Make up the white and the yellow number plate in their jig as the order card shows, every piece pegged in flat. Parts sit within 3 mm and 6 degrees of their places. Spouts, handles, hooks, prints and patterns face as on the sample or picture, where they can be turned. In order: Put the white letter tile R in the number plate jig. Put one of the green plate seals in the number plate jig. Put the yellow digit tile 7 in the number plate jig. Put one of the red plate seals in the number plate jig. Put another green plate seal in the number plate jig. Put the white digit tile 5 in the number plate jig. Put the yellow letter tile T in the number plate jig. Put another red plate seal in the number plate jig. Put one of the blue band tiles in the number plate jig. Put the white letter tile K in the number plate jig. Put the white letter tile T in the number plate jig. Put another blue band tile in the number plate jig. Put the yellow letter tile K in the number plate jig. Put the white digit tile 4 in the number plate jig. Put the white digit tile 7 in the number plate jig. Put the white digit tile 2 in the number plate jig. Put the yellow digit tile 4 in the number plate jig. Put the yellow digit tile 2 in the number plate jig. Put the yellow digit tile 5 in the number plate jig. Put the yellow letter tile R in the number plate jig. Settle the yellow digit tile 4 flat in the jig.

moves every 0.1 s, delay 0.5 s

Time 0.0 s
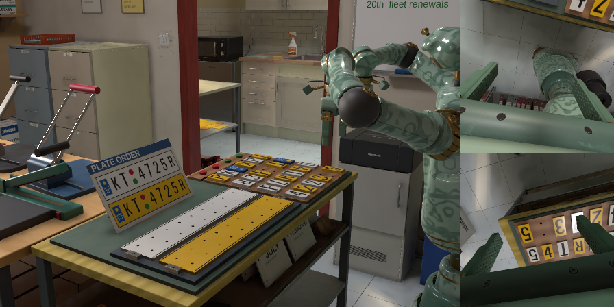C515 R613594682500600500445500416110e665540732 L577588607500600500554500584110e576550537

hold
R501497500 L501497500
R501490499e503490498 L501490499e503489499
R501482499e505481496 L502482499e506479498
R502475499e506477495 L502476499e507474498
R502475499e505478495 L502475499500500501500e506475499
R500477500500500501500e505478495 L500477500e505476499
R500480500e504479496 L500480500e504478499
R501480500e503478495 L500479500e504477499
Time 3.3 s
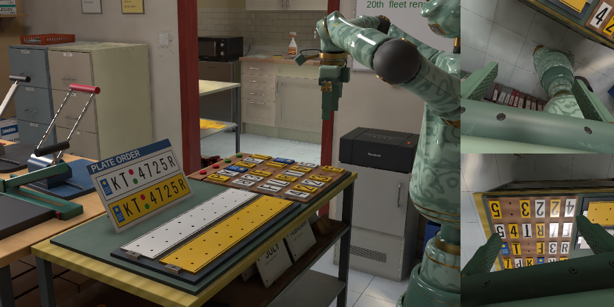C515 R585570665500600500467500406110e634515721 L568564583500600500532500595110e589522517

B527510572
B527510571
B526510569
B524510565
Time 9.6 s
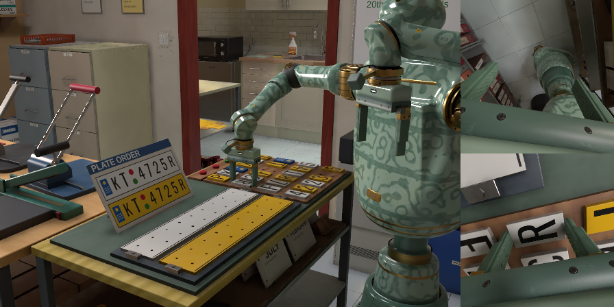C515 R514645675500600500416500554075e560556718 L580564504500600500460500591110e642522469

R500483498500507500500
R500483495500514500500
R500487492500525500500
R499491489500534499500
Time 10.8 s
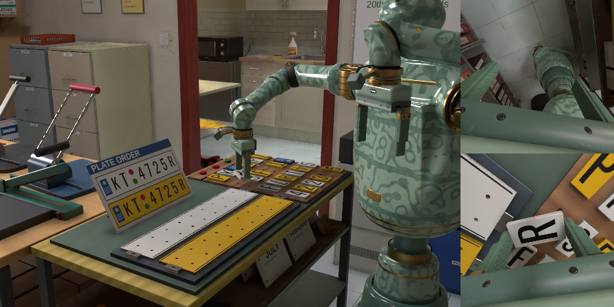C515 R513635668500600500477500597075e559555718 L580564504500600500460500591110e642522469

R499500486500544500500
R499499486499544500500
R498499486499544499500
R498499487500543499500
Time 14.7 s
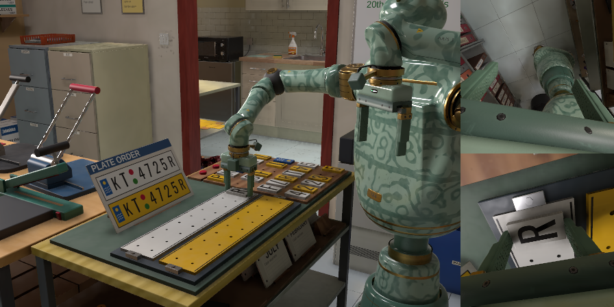C515 R509643645500600501584501446075e542559702 L580564504500600500460500592110e642522469

R500497500
R500495500
R501491501
R501488502500499501500
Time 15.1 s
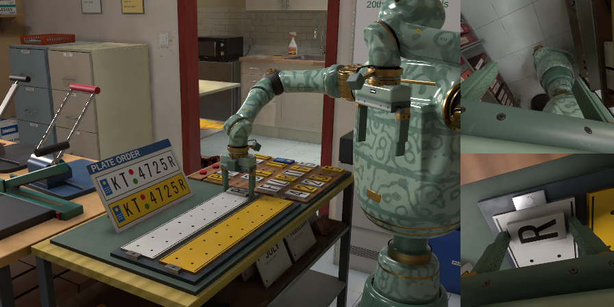C515 R509643645500600500584500446088e542559703 L580564504500600500460500591110e642522469

R501487509500493501500
R501488518500486500460
R501490532500475500460
R501493544500465500460
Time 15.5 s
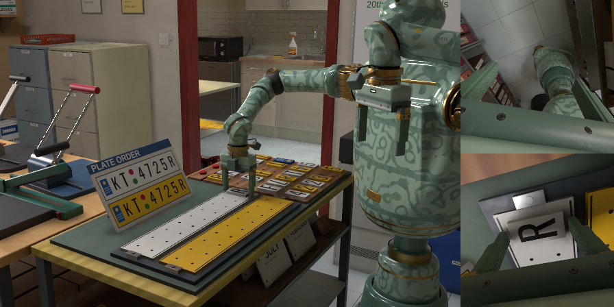C515 R509642645500600500584500446088e542559703 L580564504500600500460500591110e642522469

R501497552500460500500
R501500555500457501500
R500500555501456501500
R500500555501456501500
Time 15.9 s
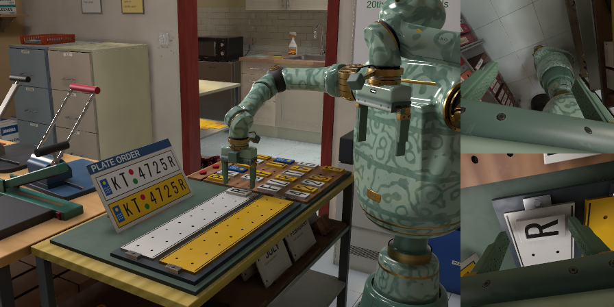C515 R509637649500600500590500456084e546557707 L580564504500600500460500591110e642522469

R501500555500455501500
R501500555500455501500
R501500555501456501500e522501509 Le499500500
R501500555501456501500
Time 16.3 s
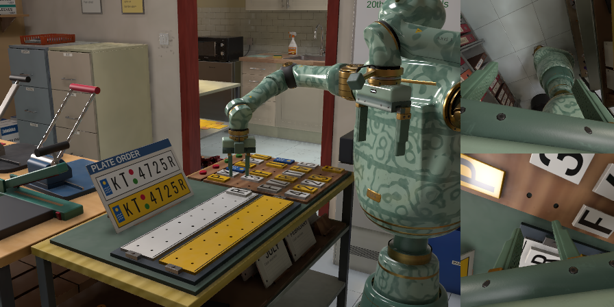C515 R510635671500600499599500512044e559555718 L580564504500600500460500591110e642522469

R501500555501456501500
R501500556501455501500
R500499555501455501500
R500500555501455501500
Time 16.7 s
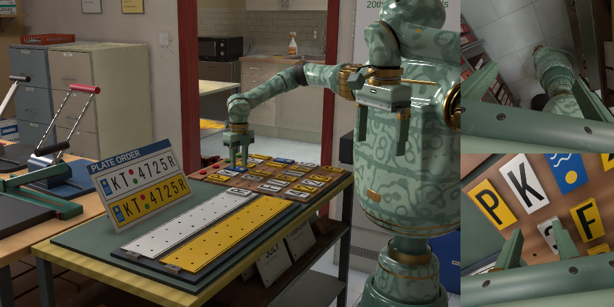C515 R510635695500600499570500571044e571554724 L580564504500600500460500591110e642522469

R500501555501456501500
R501502555501456501500
R501505552501459501500
R500508546501463501500
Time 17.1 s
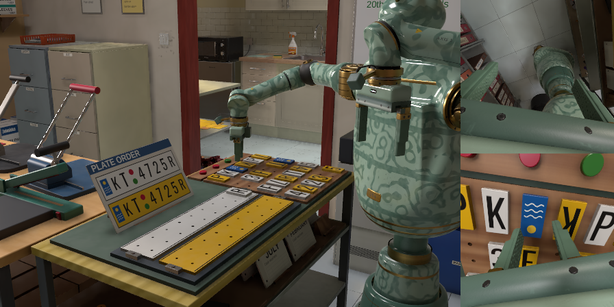C515 R511635719500600500512500599044e577554726 L580564504500600500460500591110e642522469

R500510533501472501500
R499511521501482501500
R500509510501491500500
R500506504
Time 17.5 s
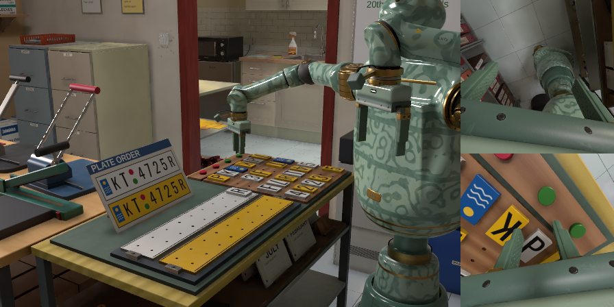C515 R511635741500600500455500589044e575554726 L580564504500600500460500591110e642522469

hold
hold
hold
R502503500
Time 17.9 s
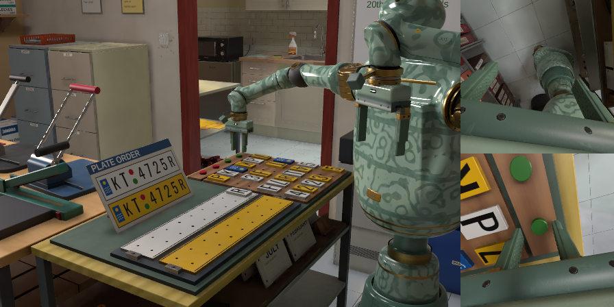C515 R511639759500600500417500556044e566556722 L580564504500600500460500591110e642522469

R503506500
R502507500
R501507500
R501506500
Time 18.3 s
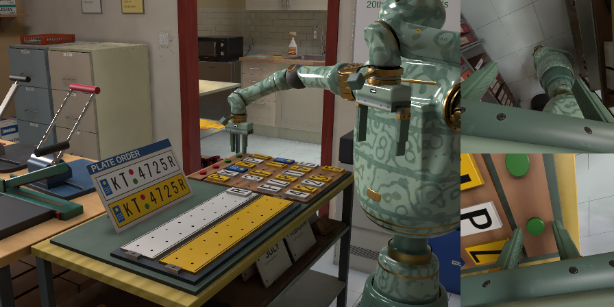C515 R511641760500600500416500554044e564557721 L580564504500600500460500591110e642522469

R500505500500500500460
R500502500500500500460
R500500499500500500471
hold
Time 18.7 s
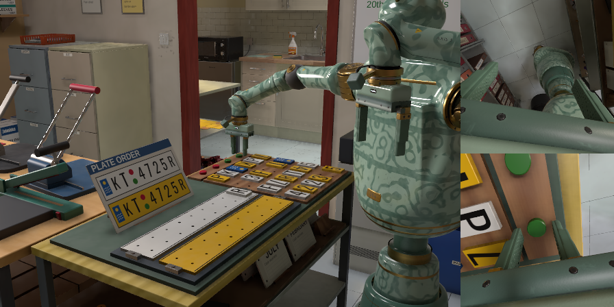C515 R512644760500600500416500554044e564558721 L580564504500600500460500591110e641522469

R500499500
R501497501
R501493500
R500488499
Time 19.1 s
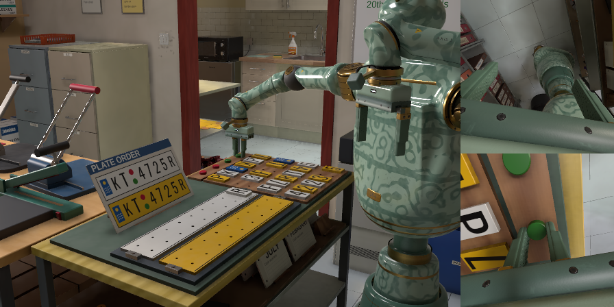C515 R512645760500600500416500554026e563559720 L580564504500600500460500591110e641522469

R500485497
R500484490
R500484480
R499487465499500500500
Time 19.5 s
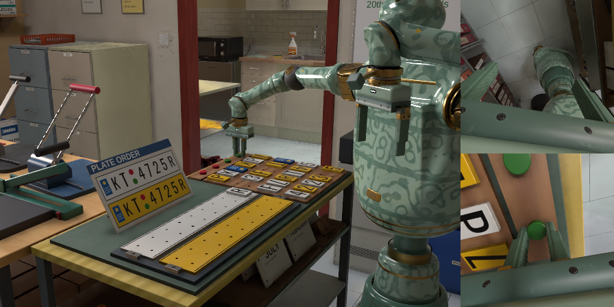C515 R512644760500600500416500554026e563558720 L580564504500600500460500591110e641522469

R499490451e522496509
R498494443e516499506
R498498439e508500503
R498500438
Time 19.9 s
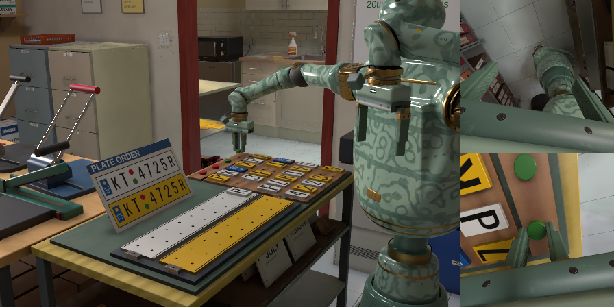C515 R512638757500600500416500554026e568556723 L580564504500600500460500591110e641522469

R498500437
R498500437
R498500438
R499500438
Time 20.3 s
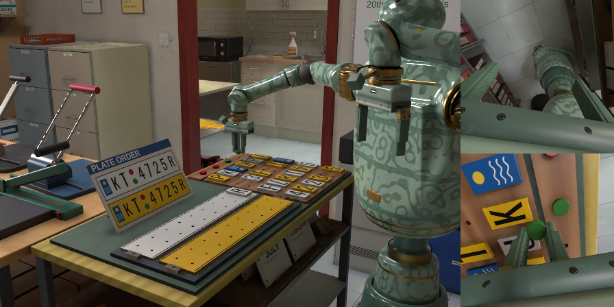C515 R511635736500600501416499554026e577554726 L580564504500600500460500591110e641522469

R499500438500500499500
R498500439
R497500439
R497499439
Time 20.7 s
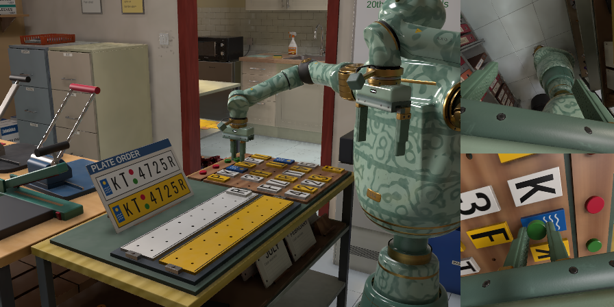C515 R509635708499600500416499554026e575553726 L580564504500600500460500591110e641522469

R498499439e464503476
R498499439
R497499439
R498500439
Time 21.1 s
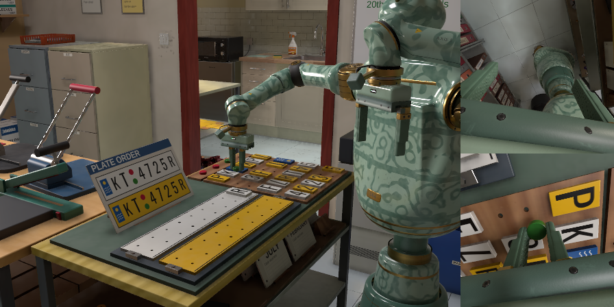C515 R508635681500600501416499554026e565555721 L580564504500600500460500591110e641522469

R498499439
R498499439
R498499439
R497499439500499500500
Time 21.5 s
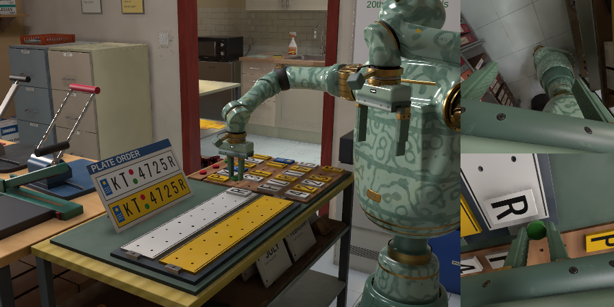C515 R507635654500600501416499554026e549556711 L580564504500600500460500591110e641522469

R497499439
R498499439499500500500
R498500439
R497500439
